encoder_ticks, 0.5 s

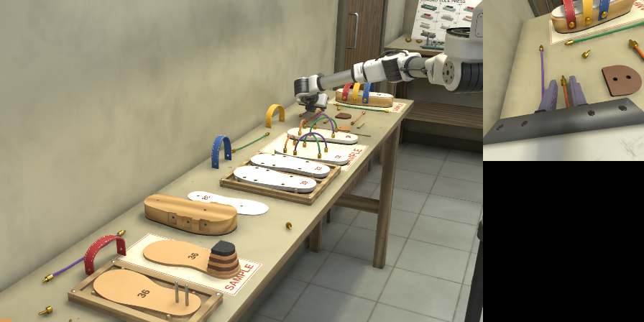R joints 54 82 -110 53 -143 78 108, 813 -497 25, 0 -84 -54, -100 1 -2, 24. Torso joints 668. Base. Camera 106 1571 659, 42 -83 -37, -89 -45 0
2666,2984,801,2652,415,2939,3274,24,668,0,0,2048

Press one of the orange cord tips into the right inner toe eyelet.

2656,2972,799,2622,412,2921,3271,24,668,0,0,2048
